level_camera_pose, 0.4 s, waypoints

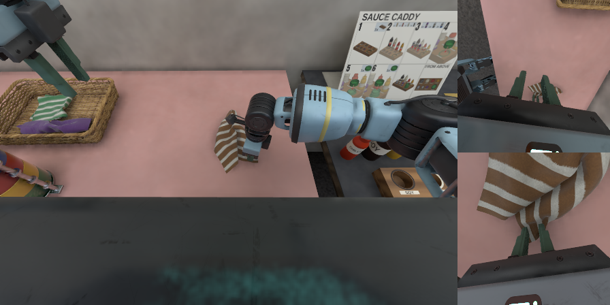R 78 540 304, 0 100 0, 31 0 95, 21. L -275 213 267, 0 100 0, 16 0 99, 31. Base. Head 0 60. Camera 1354, 0 87 50, 100 0 0
R520635326500600500531500595021 L431553317500600500516500599031 B500500500 E500500

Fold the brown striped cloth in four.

R520636325500600500531500595013
